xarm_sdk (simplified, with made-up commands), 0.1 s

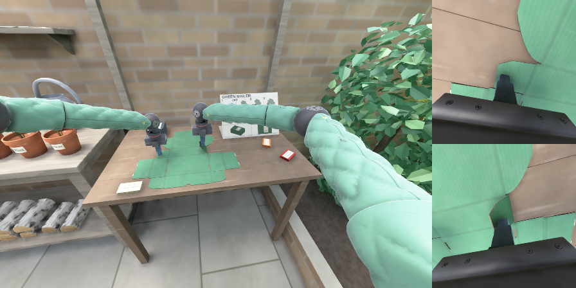R 906 -46 858, 0 0 -100, 0 -100 0, 0. L 906 216 815, 0 0 -100, 0 -100 0, 0. Base. Head -9 34. Camera 151 -12 1379, 81 -12 -57, -15 -99 0
right.set_servo_cartesian([906.1, -46.5, 858.4, 179.8, 0.1, 0.2])
right.set_gripper_position(0)
left.set_servo_cartesian([905.8, 215.9, 814.8, -179.9, -0.3, 0.2])
left.set_gripper_position(0)
base.move(0.0, 0.0, 0.0)
head.move(-8.5, 34.3)

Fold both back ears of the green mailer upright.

right.set_servo_cartesian([906.0, -27.2, 836.7, 180.0, 0.1, 0.2])
left.set_servo_cartesian([905.2, 215.2, 807.7, -180.0, -0.2, 0.2])
left.set_gripper_position(2)
base.move(0.0, -0.1, 0.0)
head.move(-8.5, 34.4)
